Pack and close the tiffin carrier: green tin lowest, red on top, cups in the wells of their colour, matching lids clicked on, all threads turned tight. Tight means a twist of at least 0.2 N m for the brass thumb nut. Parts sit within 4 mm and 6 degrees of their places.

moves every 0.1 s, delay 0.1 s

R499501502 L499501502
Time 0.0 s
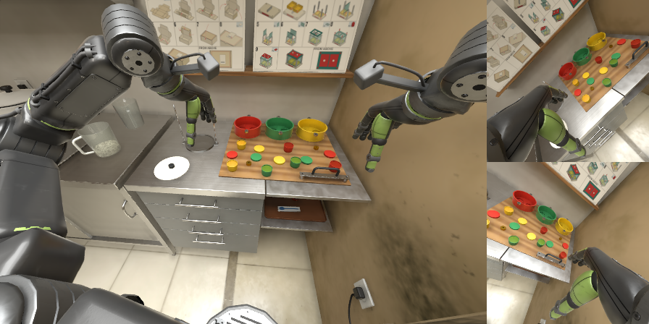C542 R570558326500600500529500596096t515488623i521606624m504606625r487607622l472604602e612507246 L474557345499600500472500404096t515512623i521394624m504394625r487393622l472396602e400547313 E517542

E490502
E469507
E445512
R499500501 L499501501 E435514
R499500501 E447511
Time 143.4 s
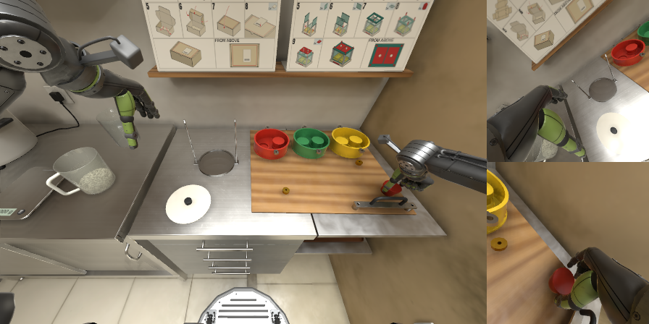C546 R637624340500600499596500529041t515508625i515585625m506543574r491540566l479539560e631550262 L443556332499600500501500400096t515512623i521394624m504394625r487393622l472396602e383545281 E500546

hold
R497499501
R495499502
R496499501
hold
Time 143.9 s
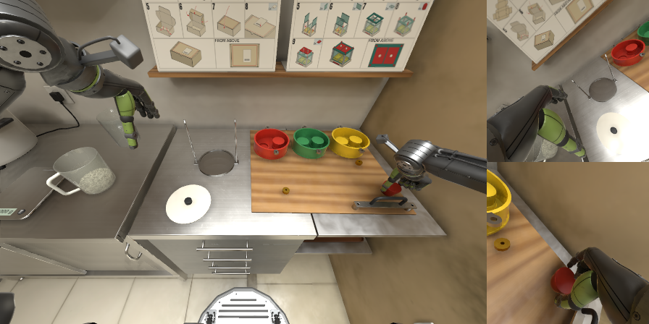C546 R636624341500600499596500529041t515508625i515585625m506543574r491540566l479539560e631550263 L443556332499600500501500400096t515512623i521394624m504394625r487393622l472396602e383545281 E500546

hold
Rt500503500i500494500
hold
R499498499t500503500i500495500
Rt500503500i500495500
Rt500503500i500495500
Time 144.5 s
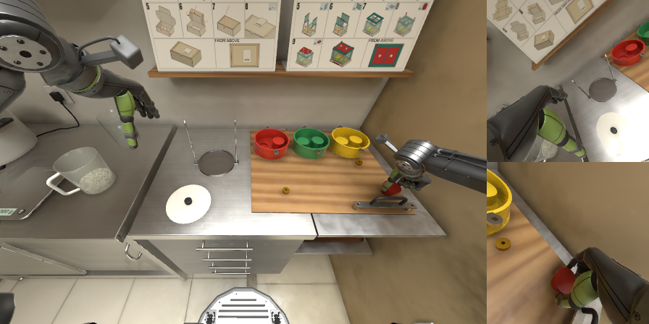C546 R636624341500600499596500529035t515511625i515580625m506543574r491540566l479539560e630550263 L443556332499600500501500400096t515512623i521394624m504394625r487393622l472396602e383545281 E500546

Rt500499500i499500500
Rt500504500i500497500m500500499r500500499l500500499
Rt500505499i500495499m500500497r500500497l500500497
R499497499500499500500t500506499i501494499
R498485501500496500500t500506499i501494499m500500497r500500497l500500497e500495499
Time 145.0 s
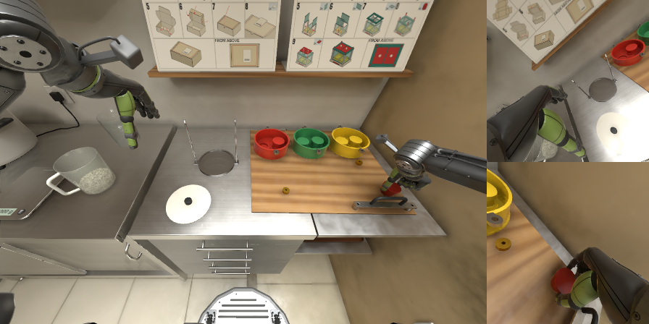C546 R636624341500600499596500529034t515512625i515578625m506543573r491540565l479539559e631550263 L443556332499600500501500400096t515512623i521394624m504394625r487393622l472396602e383545281 E500546

R495471504500492500500m500500497r500500497e502492493
R490467510500483499500i500494500m500500497l500500498e502493493
R485469516500475499500m500500497r499501498l500501498e501493495
R482472519500472500500
R482474519500471500500
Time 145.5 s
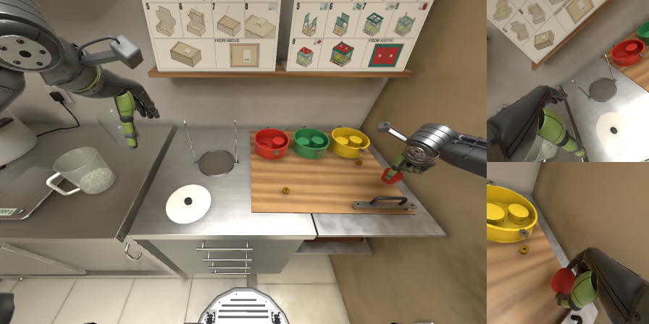C546 R631610346501600498583500557033t515512624i515577625m506544567r490540560l479540554e631546260 L443556332499600500501500400096t515512623i521394624m504394625r487393622l472396602e383545281 E500546

R481474521501471500500t500506500m500501499r500501499
R482475520501474500500
R488483512500484500500
R495493503
R499498499
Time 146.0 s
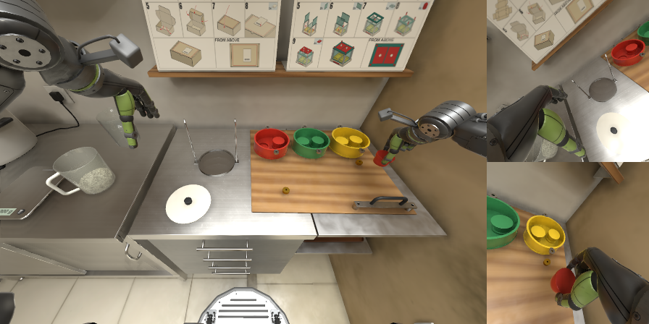C546 R623599356501600499552500585034t515512624i515577626m506544566r490541559l478541554e631544260 L443556332499600500501500400096t515512623i521394624m504394625r487393622l472396602e383545281 E500546

R499499499501500500500
hold
hold
B500500501
B500502508
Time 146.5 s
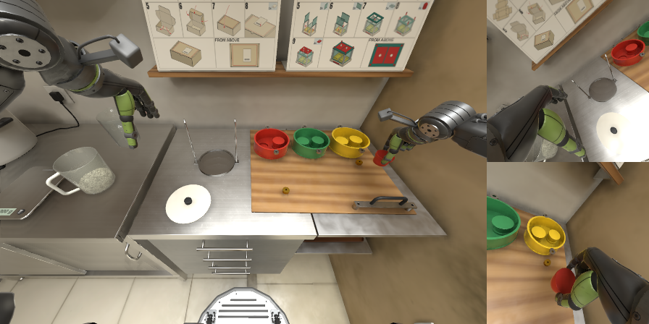C546 R623599356501600499552500585034t515512624i515577626m506544566r490541559l478541554e631544260 L443556332499600500501500400096t515512623i521394624m504394625r487393622l472396602e383545281 E500546

B501504520
B502507535
R497497499 B502509547
B503512558
B503514566
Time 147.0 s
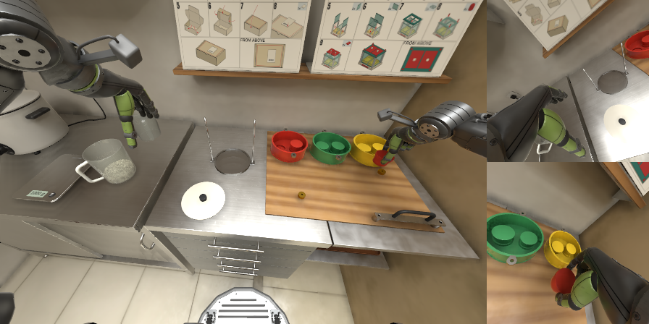C546 R623599356501600499552500585034t515512624i515577626m506544566r490541559l478541554e632544257 L443556332499600500501500400096t515512623i521394624m504394625r487393622l472396602e384545283 E500546

R501500500 B503516572
B503516573
B503514571
B502513566
B502511559
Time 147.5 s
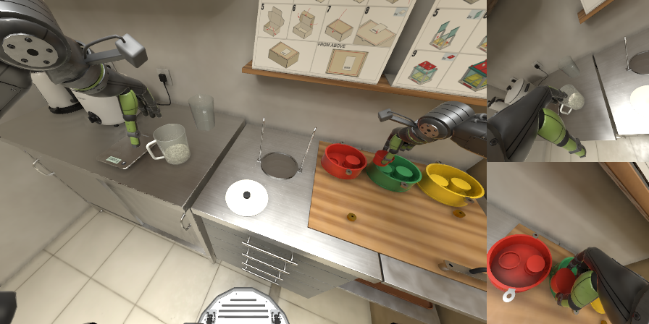C546 R625599357502600499552500585034t515512624i515577626m506544566r490541559l478541554e634545259 L445556333500600500501500400096t515512623i521394624m504394625r487393622l472396602e388545286 E500546

B502509548
B502507537
B501505524
hold
hold
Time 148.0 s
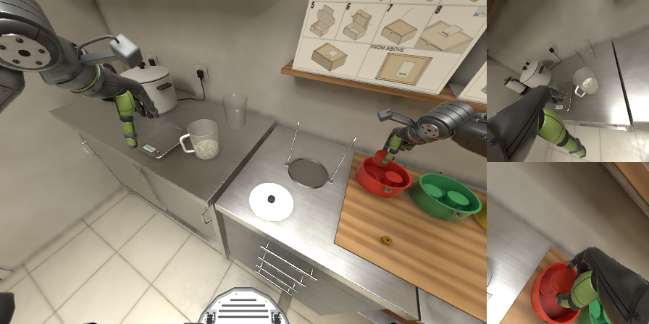C546 R623599355501600499552500585034t515512624i515577626m506544566r490541559l478541554e632544259 L443556332499600500501500400096t515512623i521394624m504394625r487393622l472396602e383545281 E500546

hold
hold
hold
hold
hold
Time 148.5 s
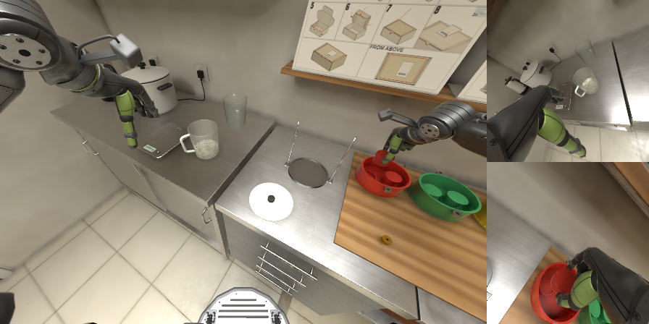C546 R623599356501600499552500585034t515512624i515577626m506544566r490541559l478541554e631544260 L443556332499600500501500400096t515512623i521394624m504394625r487393622l472396602e383545281 E500546

hold
hold
hold
R501504499t499506500i501494499
R503510500
R504514500500500501500
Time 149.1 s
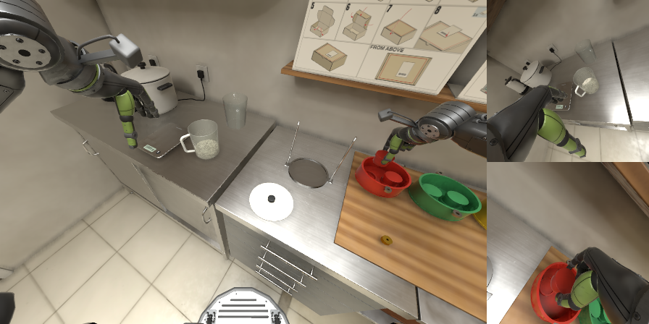C546 R623600356501600499552500585034t515512624i515577625m506544566r490541559l478541554e631545260 L443556332499600500501500400096t515512623i521394624m504394625r487393622l472396602e383545281 E500546

R504513500
R502508499
R500501499500501500500
hold
hold
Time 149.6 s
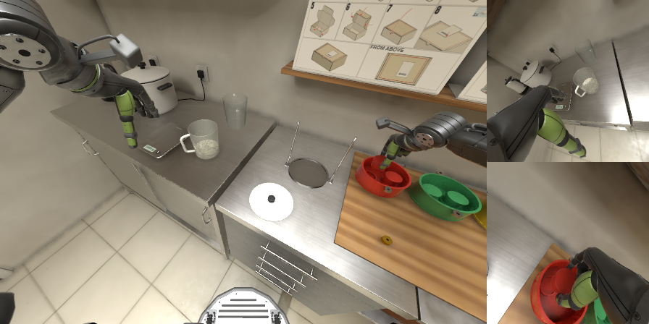C546 R625606356500600499553501585034t514512625i515577625m506544566r490541559l478541554e631546261 L443556332499600500501500400096t515512623i521394624m504394625r487393622l472396602e383545281 E500546

hold
hold
R499505501500499498500
R498511503500499496500t501507500
R498516502
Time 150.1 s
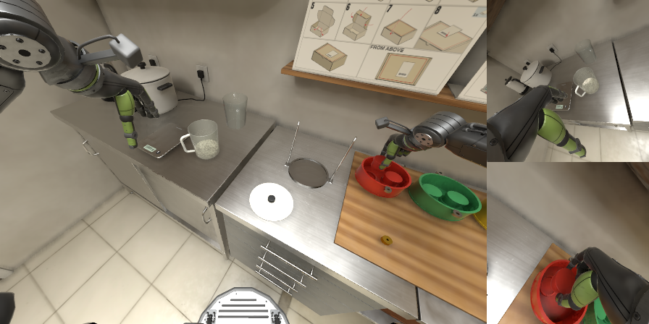C546 R625607356501600499552500585034t514512625i515577625m506544566r490541559l478541554e631546261 L443556332499600500501500400096t515512623i521394624m504394625r487393622l472396602e383545281 E500546

R499518500
R499519498
R499518498
R500514499
R500509499
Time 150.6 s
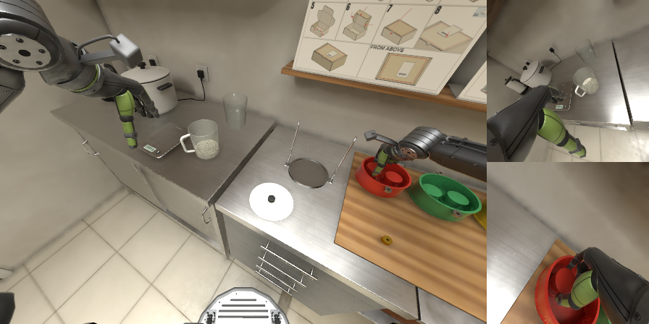C546 R625617357504600499552499585034t514512625i515577625m506544566r490541559l478541554e630548264 L443556332499600500501500400096t515512623i521394624m504394625r487393622l472396602e383545281 E500546

R499506499
R499505499
R499503499
Rt501506499
hold
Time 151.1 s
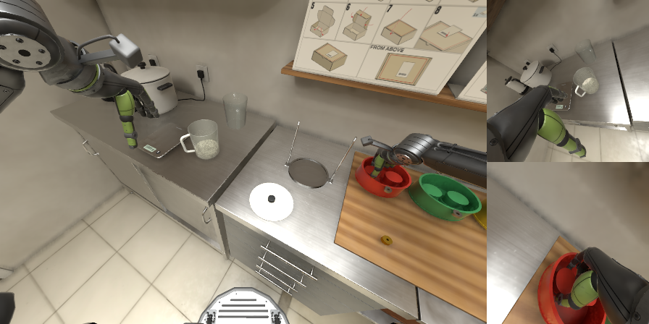C546 R625621357504600499552499585034t514512625i515577625m506544566r490541559l478541554e630549265 L443556332499600500501500400096t515512623i521394624m504394625r487393622l472396602e383545281 E500546

hold
Rt501503500i500497500
Rt500500501i500500501
Rt500498500i500502500
Rt500496500i500504500
Rt500496500
Rt500499500i500504500m500500501r500500501l500500501
Rm500499504r500500502l500499502
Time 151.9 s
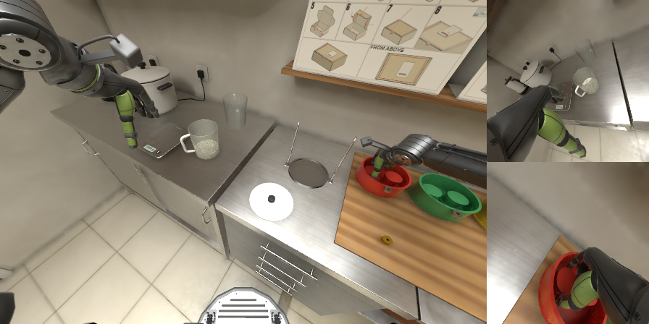C546 R625622357504600499552499585039t514509625i515581626m506544566r490541559l478541554e630550265 L443556332499600500501500400096t515512623i521394624m504394625r487393622l472396602e383545281 E500546

Rm500500505l501498503
R500491499t501501500m500500505r500500502l501499504e500496499
R500477499m500500504r500500502l501499502e501492496
R501468498500495500500r500500502l500500502e503493491
R504467494499486500500m500500502r500500502e505494485
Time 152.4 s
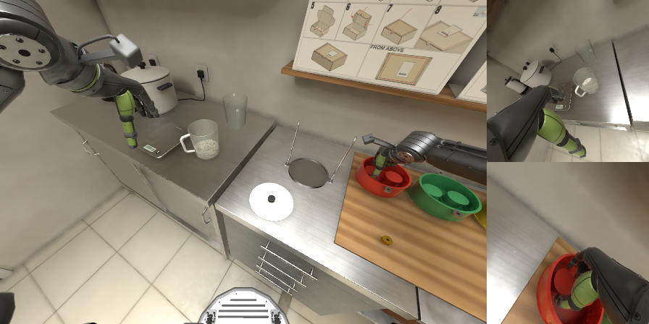C546 R625619357504600499552499585040t515509624i515584625m506544572r490541562l479539558e630548264 L443556332499600500501500400096t515512623i521394624m504394625r487393622l472396602e383545281 E500546

R507474490498478501500r500500502e507499479
R511484486497473501500
R514492485497471501500r500499501
R513495485497470501500r500499501
R512497485497469500500
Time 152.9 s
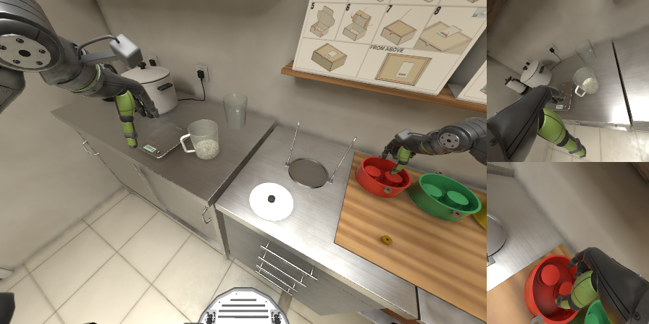C546 R630607352503600496514503599039t515509624i515584625m506544574r490541565l479539559e633548254 L443556332499600500501500400096t515512623i521394624m504394625r487393622l472396602e383545281 E500546

R512499485497469499500
R511500485496469499500
R510499486496470499500
R510500487497470499500
R510501486497469498500
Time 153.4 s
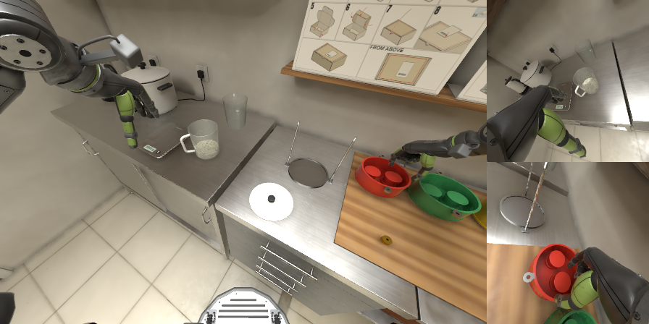C546 R637606344506600492458510590039t515509624i515584625m506544574r490540566l479539559e633550254 L443556332499600500501500400096t515512623i521394624m504394625r487393622l472396602e383545281 E500546

R509501486497469498500
R509501486497469498500e493496520
R510501486497470497500
R510500487498470497500
R510502486498469497500
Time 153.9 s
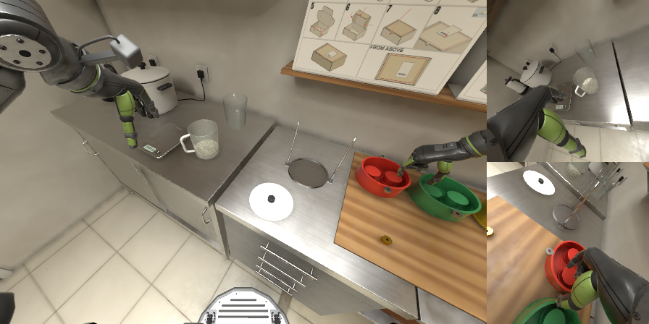C546 R643607337514599493416515552039t515509624i515584625m506544574r490540566l479539559e630549262 L443556332499600500501500400096t515512623i521394624m504394625r487393622l472396602e383545281 E500546

R510502485498470496500
R510502484498470496500
R511502484499470496500
R511502484499470496500
R512502483499469496500e498498504
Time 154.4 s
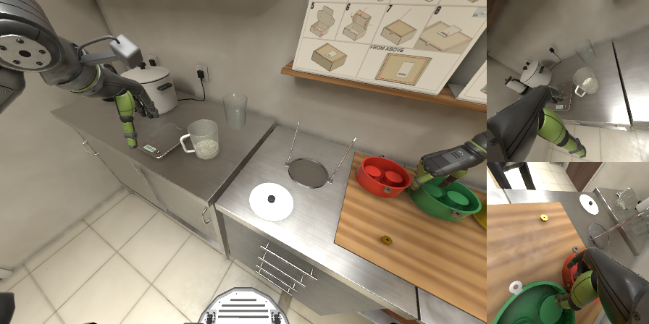C546 R649609330522598502402522497039t515509624i515584625m506544574r490540566l479539559e628550269 L443556332499600500501500400096t515512623i521394624m504394625r487393622l472396602e383545281 E500546

R513502481500469497500e501497498
R515502479501470497500e504497490
R512502483501477497500
R505500492500489498500
hold
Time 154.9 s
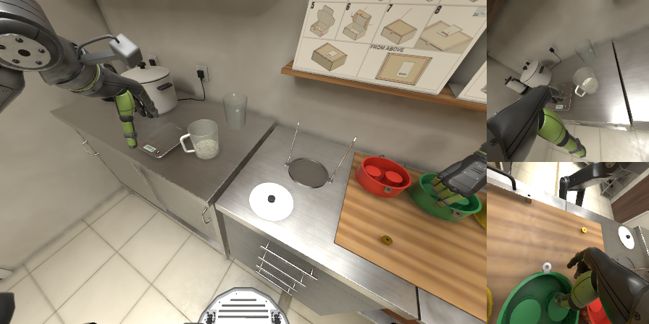C546 R657611321523596515419528448039t515509624i515584625m506544574r490540566l479539559e629548266 L443556332499600500501500400096t515512623i521394624m504394625r487393622l472396602e383545281 E500546

hold
hold
R496504498500501501500t500511500i500488500
R494511497500501502500
R495518498t500511500i500488500
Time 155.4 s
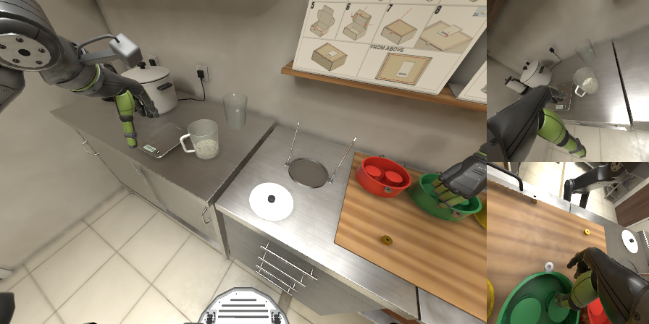C546 R657612321523596515420528447035t515512625i515581626m506544574r490540566l479539559e629549266 L443556332499600500501500400096t515512623i521394624m504394625r487393622l472396602e383545281 E500546

R498521499t500509500
R499517499t500503500i500496500
R499510499t500503500
R499504499t500503499i500494499m500500499
Rt500501500i500499500m500499500
